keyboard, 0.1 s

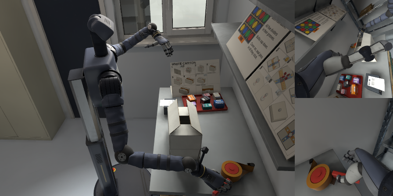R 309 977 653, 56 71 42, 60 0 -80, 53, tips 15 13 124, 21 80 125, 4 81 125, -13 81 122, -27 83 109. L 69 641 1446, 16 96 -25, -51 29 81, 87, tips 122 -4 33, 21 -105 124, 4 -106 125, -12 -107 121, -29 -103 103. Base. Camera 1095, -4 57 82, 100 8 0

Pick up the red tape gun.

B 0 0 0.4
